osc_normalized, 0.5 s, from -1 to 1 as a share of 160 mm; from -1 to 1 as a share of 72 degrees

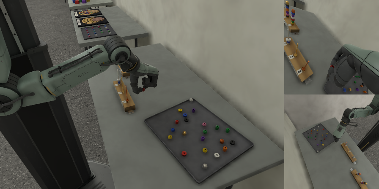R 160 375 116, 1 0 -100, 0 100 0, 1, tips 22 40 129, 24 68 131, 8 53 78, -13 50 69. Base. Camera 635 -65 594, -59 53 -61, 69 73 -3

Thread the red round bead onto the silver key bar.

[-0.543, 0.083, 0.120, -0.006, -0.004, -0.113, 0.99, 0.000, 0.000, 0.000, 0.000, 0.000, 0.000, 0.000, 0.000, 0.000, 0.000, 0.000, 0.000, 0.000, 0.000, 0.000]
